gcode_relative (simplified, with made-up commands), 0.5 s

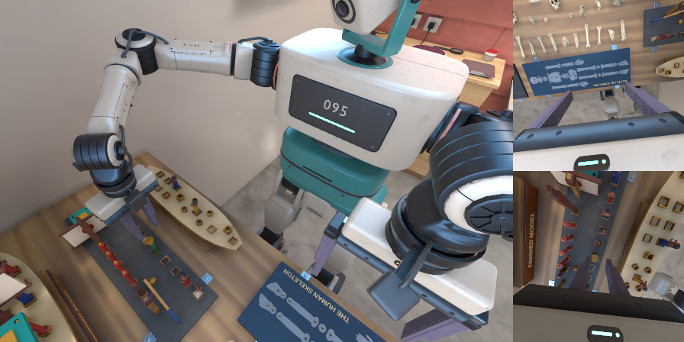R 482 -269 100, -1 0 -100, -99 -12 1, 35. L 371 190 266, 0 0 -100, 0 -100 0, 128. Base. Camera 560 134 644, -55 -42 -72, -63 78 3

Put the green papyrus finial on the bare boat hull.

T1 G91 G1 X8.3 Y4.9 Z-16.5 A-0.2 B-0.2 C-5.7 S34.8
